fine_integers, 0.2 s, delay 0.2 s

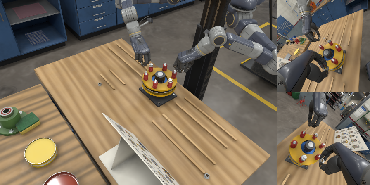R 525 -35 197, 0 0 -100, 27 96 0, 12, tips 16 34 124, 24 62 125, 7 61 125, -10 42 58, -22 42 52. L 425 144 194, 0 0 -100, -60 80 0, 12, tips 15 -34 123, 23 -62 125, 7 -61 124, -10 -42 58, -22 -41 52. Base. Camera 1248 575 896, -54 -47 -70, -68 73 4
52500,-3469,19689,-4342,-31094,15,1235,1561,3432,12372,2401,6198,12486,652,6137,12457,-970,4153,5769,-2190,4166,5198,42548,14435,19386,-9841,29810,30,1245,1520,-3406,12321,2328,-6214,12477,659,-6088,12442,-1006,-4196,5755,-2177,-4098,5222,0,0,0

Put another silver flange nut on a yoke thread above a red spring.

53433,-103,18617,-3692,-31175,-11,0,1601,3920,12223,2364,6001,12434,637,5881,12359,-976,4167,5758,-2137,4085,5268,41845,9850,18647,-8216,30298,93,0,1568,-3745,12223,2313,-6002,12428,653,-5994,12387,-1024,-4144,5804,-2101,-4015,5293,-3,-6,-2
